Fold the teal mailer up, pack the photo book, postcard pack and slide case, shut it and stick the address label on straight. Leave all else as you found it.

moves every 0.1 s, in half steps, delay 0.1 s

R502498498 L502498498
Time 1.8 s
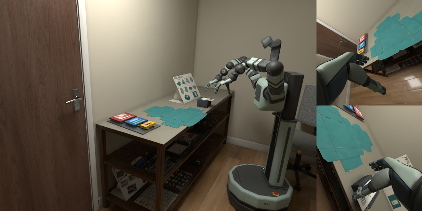C516 R623604743500600501402500518081t513490603i518589604m503590605r489590602e701536775 L615582633500600501599500483081t513510603i518411604m503411605r489410602e670529571

R502494498 L502494500
R502480500e498482500 L502480500e498482502
R502462500e498464500 L502462498e498464502
R502450498e498454500 L502450498e500454500
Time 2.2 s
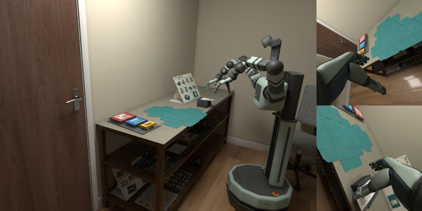C516 R623601743501600501402500518081t513490603i518589604m503590605r489590602e702535775 L615579633500600500599500483081t513510603i518411604m503411605r489410602e670528571

R502446498e500454498 L502448498e502454502
R502450498e500456498 L502450500e500456502
R502456498e498458498 L502456500e498458502
R502468500e496462501 L502468498e496462499
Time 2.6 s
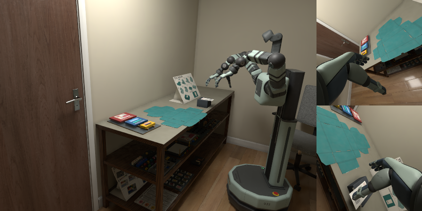C516 R623590743500600501402500518081t513490603i518589604m503590605r489590602e702525775 L615568633500600501598500483081t513510603i518411604m503411605r489410602e671518572

R500482500e493472503 L502482498e494472499
hold
R502500498
hold
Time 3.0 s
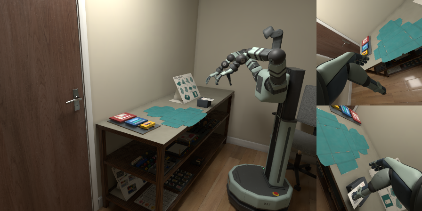C516 R623587743501600501402500518081t513490603i518589604m503590605r489590602e701519775 L615565633500600500599500483081t513510603i518411604m503411605r489410602e670512571

hold
hold
B504505495
B513515484
B524526471
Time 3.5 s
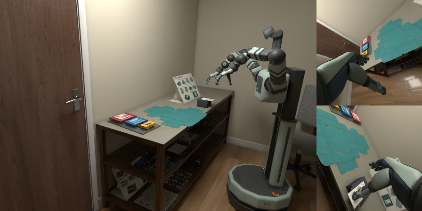C516 R623587743500600501402500518081t513490603i518589604m503590605r489590602e701520774 L615565633500600500598500482081t513510603i518411604m503411605r489410602e669512571

B533535461
B538540456
B538540456
B534536460
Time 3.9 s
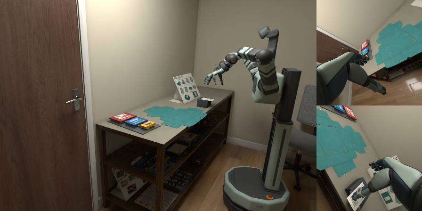C516 R617587742501600501404500529081t513490603i518589604m503590605r489590602e698519766 L597565634500600501596500472081t513510603i518411604m503411605r489410602e645512567

B526528469
B516517481
B507508491
B506511490
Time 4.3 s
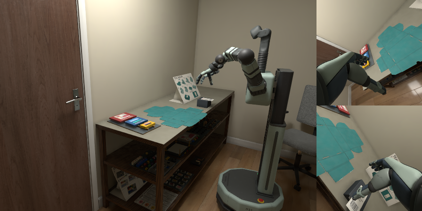C516 R610587742501600501407501537081t513490603i518589604m503590605r489590602e695520759 L580565637500600501593500463081t513510603i518411604m503411605r489410602e623512565

B513523480
B521536469
B527544462
B530548459
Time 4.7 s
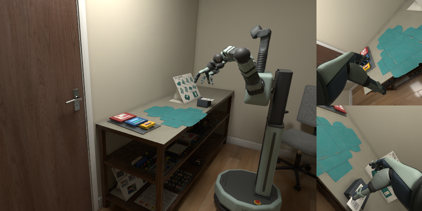C516 R611587742500600500410500543081t513490603i518589604m503590605r489590602e692519752 L575564639499600500591501458081t513510603i518411604m503411605r489410602e610512564

B529546460
B524540465
B517529474
B509515486
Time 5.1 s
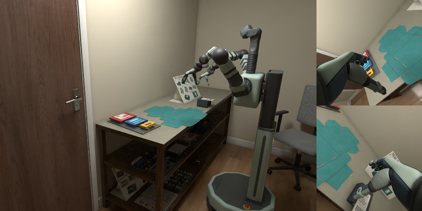C516 R601587737501600501415501553081t513490603i518589604m503590605r489590602e687520739 L553565638501600501585500448081t513510603i518411604m503411605r489410602e583512561

hold
hold
hold
hold
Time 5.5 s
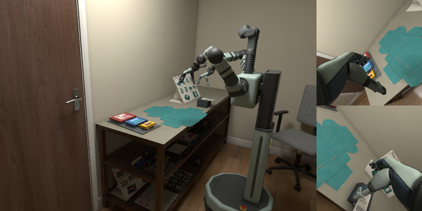C516 R601587738501600500416500555081t513490603i518589604m503590605r489590602e686520737 L551565640500600500584500446081t513510603i518411604m503411605r489410602e578512561

hold
hold
R502498498
hold
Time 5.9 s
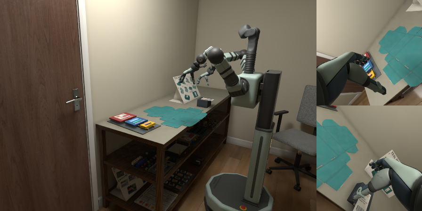C516 R601587738501600500416501555081t513490603i518589604m503590605r489590602e685520737 L551565640500600501584500446081t513510603i518411604m503411605r489410602e578512561

hold
hold
hold
Li499500500m500507500r500502500
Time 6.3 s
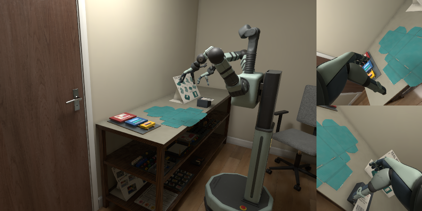C516 R601587738501600500416500555081t513490603i518589604m503590605r489590602e686520737 L551565640500600501584500446081t513510603i518411604m503411605r489410602e578512561

Li497500500m500525495r500521501
Li496500500m501545478r501546487
Li496500500m502544461r502551465
Lm501527463r502535454
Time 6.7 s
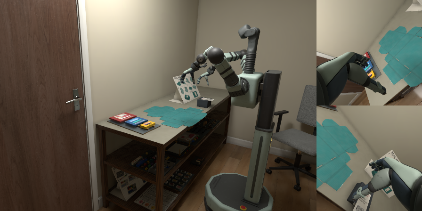C516 R601587738501600500416500555081t513490603i518589604m503590605r489590602e686520737 L551565640500600501584500446074t513510603i515411604m504436600r490432602e578512561

Lm501509478
Lm501502494
Lm500501498r500500496
Lr500499498
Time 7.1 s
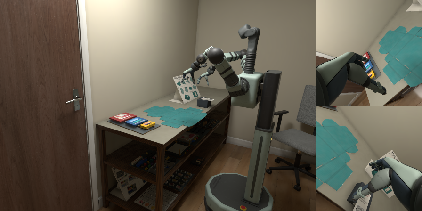C516 R601587738501600500416500555081t513490603i518589604m503590605r489590602e686520737 L551565640500600501584500446060t513511603i513412604m505463564r492467557e578512561

Ri499500500m500493500r500498500
Ri497500500m500474495r500479500
Ri496500500m501455478r501454487
Ri496500500m502456461r502450465
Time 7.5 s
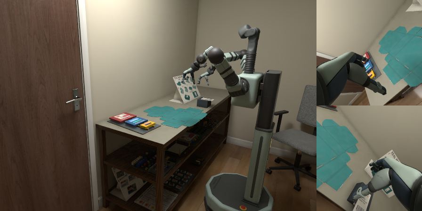C516 R601587738501600500416500555079t513490603i516589604m503573603r489578603e686520737 L551565640500600501584500446060t513511603i513412604m505464563r492466555e578512561

Rm501473463r502466454
Rm500491478r501489468
Rm501498492r501498485
Rr500500495
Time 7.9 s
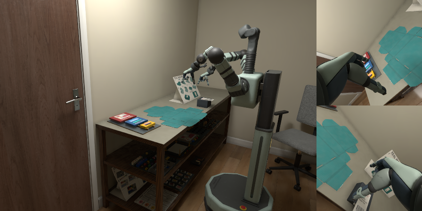C516 R601587738501600500416500555060t513489603i513588604m505537564r491534559e686520737 L551565640500600501584500446060t513511603i513412604m505464563r492466555e578512561

R500504500500494500500t500502500i500499500 L498508500500504500500t500498500i500501500
R492526506499476504500t500504501i500495501m500500499 L484540500502524500500t500496501i500505501m500500499
R487550513501456506500t500517503i500483503m500500498r500500498 L467574501506544501500t500483503i500517503m500500498r500500498
R482562514501448506500t500505501i500499500m500500499r500499500 L459592501506554501500t500495501i500501500m500500499r500501500
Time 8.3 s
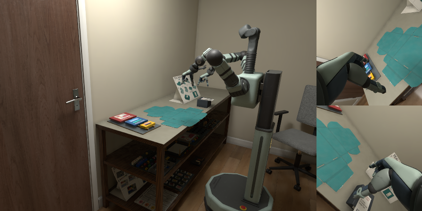C516 R600591739499600500411500545054t513492604i513582606m505536562r491534555e687522739 L549570640500600501577501437054t513508604i513418606m505464562r492466555e576515560

R482560514501446506500r500500501 L457592500506554501500t500498500r500500501
R485558513498446508500i500509498m500500501r500500501 L459590499508554502500i500491498m500500501
R489560514498444508500t500508501i500498500m500500499r500500499 L462590497508554502500t500492501i500502500m500500499r500500499
R491560514500444508500t500500499i500506498m500500501r501500500 L464590496508554502500t500500499i500494498m500500501r500501500
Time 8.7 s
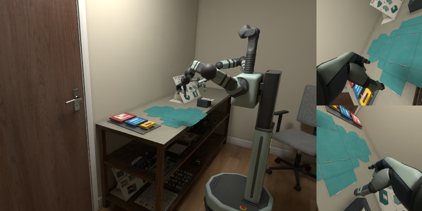C516 R596604742496600498400496507047t513497605i513578607m505536562r491534556e690535745 L539590641500600506547505412047t513503605i513422607m505464562r492466556e567533551

R490560516500446508500t500502496i500503497r500500501 L462590496506554501500t500498495i500497497r500501500
R490560516501446506500t500500493i500502492r500500501 L462590496506554501500t500499493i500498492r500500501
R492560517501446506500t500502493i500495489 L462592494507554504500i500505489
R495560515498446508500t500504493i500498493 L463592492507554504500t500496493i500502493
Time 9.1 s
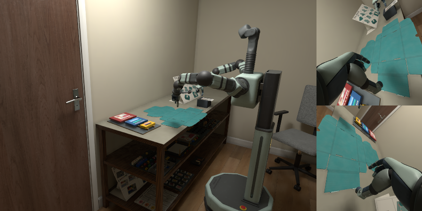C516 R593617745493600495406491467042t513502601i513576603m505536563r492534556e685542748 L531610640502600509509509401042t513498600i513424603m505464563r492467555e562544552

R495560515498446508500t500505493i500498494 L463590492508554502500t500495493i500502494
R496562518501446506500t500506493i500496494 L463590492506554501500t500495493i500504494
R496556516501450506500t500508500i500491499m500500498r500500499 L465582492506550501500t500492500i500509499m500500498r500500499
R500532508499470504500t501517498i502483496m500500497r500500497 L481550494503530503500t501483498i502518495m500500497r500500497
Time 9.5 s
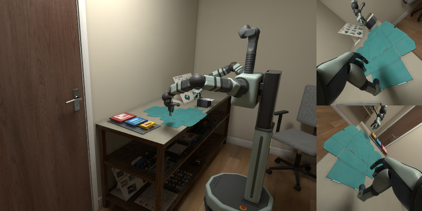C516 R592631748491599491427487433033t513508592i513571594m505536563r492534556e672548749 L522629638505599512470513405033t513492592i513429594m505464563r492466556e555550564

Rt500502499i500500499m500501500r500500499 L497516497502510502500t500498499i500501500m500499500r500499500
Rt500506497i500495497m500500499r500500499 Lt500494497i500505497m500500499r500500499
R505496497t500495498i499506499m500500502r500500502 L505494497t499508498i498491499m500500502r500500502
Rt499493499i499505499 Lt499507499
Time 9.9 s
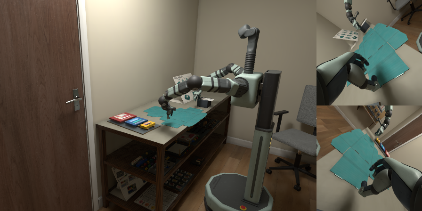C516 R592633749490599489433486427021t513516592i513563592m505537561r492534554e667551749 L521633638505599513462514409021t513484592i513437592m505463561r492466554e553553570

Li499493500r500500501
Li500497500
Ri500502500 Lt500501500
L503496497
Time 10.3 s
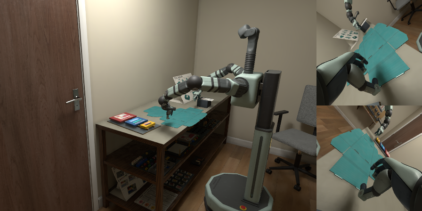C516 R591633749491599489433486427031t513509591i513569592m505536562r492534556e667551749 L520634638505599513462514409032t512491591i513431592m505464562r492466556e553553570

R504496499 L503496497
hold
hold
R501502496 L502502500
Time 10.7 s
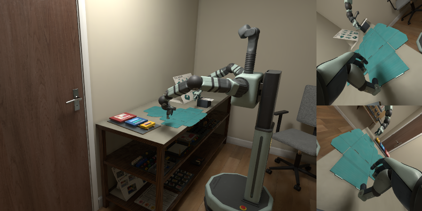C516 R592633749490599489433486427032t513509591i513570592m505536562r492534556e667551749 L521633638505599513462514409032t513491591i513430592m505464562r492466556e553553570

R494518488 L505516505
R486538478 L506534510
R483550474 L506544512
R484550472 L505544513
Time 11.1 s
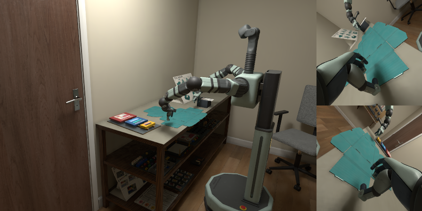C516 R590639746491599489433486427032t513509591i513570592m505536562r492534556e665553749 L521638639505599513462514409032t513491591i513430592m505464562r492466556e552555571

R486548472 L507542514
R487546475 L508540512
R491532484e484528496 L505530505
R497520493e492522498 L502520500
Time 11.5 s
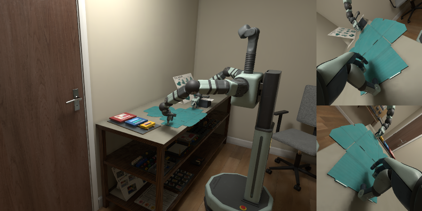C516 R587649741491599489433486427032t513509591i513570592m505536562r492534556e660559748 L522647642505599513462514409032t513491591i513430592m505464563r492466556e551561575

R502512498e496514499 L502514498
R502510498e496512501 L502510500
L502510498
L502510498500500498500
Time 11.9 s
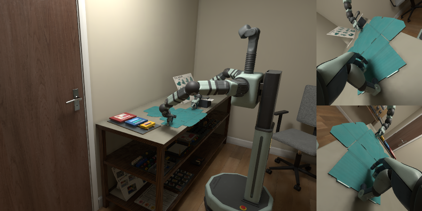C516 R586651740490599490433486427032t512509591i513570592m505536562r492534556e659562748 L522649642505599513462514409032t513491591i513430592m505464563r492466556e551563577

R500508500t501500500
hold
L504510501
R502506498 L502508500
R504500501 L501502496t500501501
R507494506t500499501 L498494491
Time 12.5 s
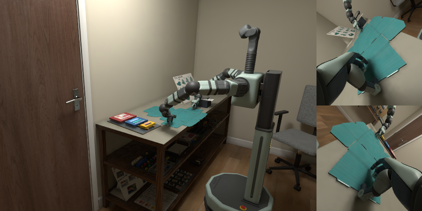C516 R586651741490599490433486427031t513509591i513570592m505536562r492534556e659562748 L522649642505599513462514408031t513491591i513430592m505464563r492466556e551563577

R513492515 L494494482
R516494518 L491496477
R514500511 L494500482
R505506503 L499506494
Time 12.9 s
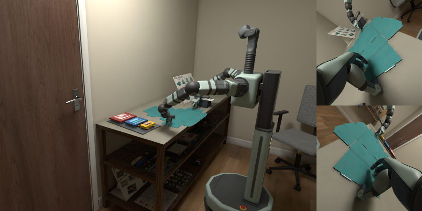C516 R588650744490599489433486427032t513509592i513570592m505536562r492534556e661562749 L520649639505599513462514409032t513491592i513430592m505464562r492466556e551563575

R498506498t500500499 L502506502
R497502493 L505502505
R496498491 L509500506e500508502
R494498488 L510500509t500499500e500510502
